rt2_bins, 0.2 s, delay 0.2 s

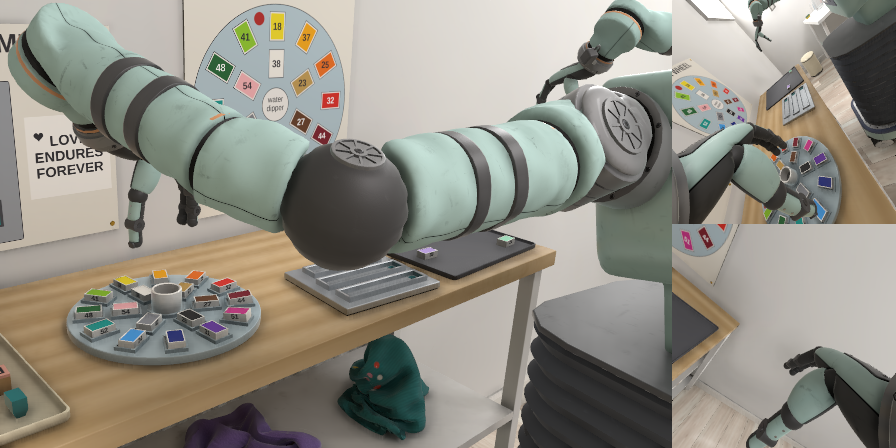R 506 -268 1010, 0 0 -100, 100 0 0, 81, tips 13 -10 103, 18 89 104, 3 90 105. L 315 577 966, -2 -2 -100, -50 87 -1, 70, tips 13 2 104, 18 -80 105, 3 -81 106. Base. Camera -345 805 1199, 79 -53 -31, -55 -84 5

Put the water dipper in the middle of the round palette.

1 128 128 128 128 128 128 0 128 128 128 128 128 128 128 128 128 128 128 128 128 128 128 35 128 128 128 128 128 128 128 128 128 128 128 128
